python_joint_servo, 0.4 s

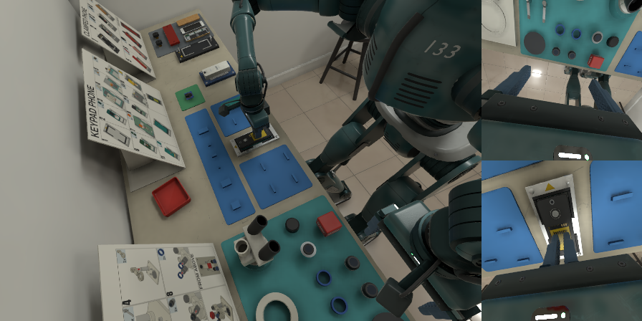R joints 83 52 -101 121 -102 79 -110, 370 -190 32, 0 0 -100, 1 -100 0, 9. L joints -12 122 23 127 120 -78 44, 329 298 230, 0 0 -100, 0 -100 0, 110. Torso joints 338. Base. Camera 516 289 665, -8 -54 -84, -92 37 -15
right.servo_j([1.457, 0.903, -1.758, 2.109, -1.777, 1.372, -1.922])
right.gripper.move(0.009)
left.servo_j([-0.215, 2.123, 0.394, 2.217, 2.087, -1.358, 0.761])
left.gripper.move(0.110)
torso.move(0.338)
base.move(0.000, 0.000, 0.000)

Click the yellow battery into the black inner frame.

right.servo_j([1.484, 1.014, -1.737, 2.128, -1.735, 1.386, -2.024])
right.gripper.move(0.030)
left.servo_j([-0.215, 2.125, 0.397, 2.215, 2.091, -1.360, 0.760])
